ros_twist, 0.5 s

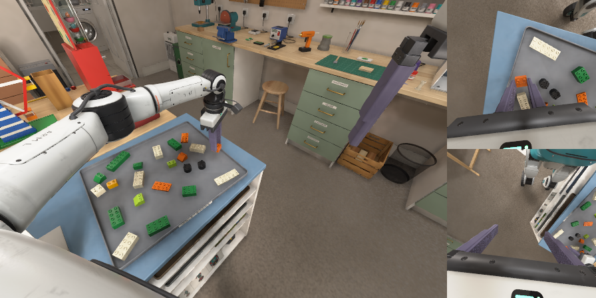R 410 -163 1188, 0 0 -100, 0 100 0, 128. L 620 231 875, 1 0 -100, -100 3 -1, 30. Base. Head 20 45. Camera 147 27 1367, 66 24 -71, 34 -94 0

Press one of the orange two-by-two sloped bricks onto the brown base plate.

right_twist: {linear: {x: 0.000, y: 0.000, z: 0.000}, angular: {x: 0.00, y: 0.00, z: 0.00}}
right_gripper: {position: 0.128}
left_twist: {linear: {x: -0.128, y: 0.130, z: -0.001}, angular: {x: 0.01, y: 0.01, z: 0.54}}
left_gripper: {position: 0.000}
cmd_vel: {linear: {x: 0.000, y: 0.000}, angular: {z: 0.000}}
head: {pan: 0.00, tilt: 0.00}
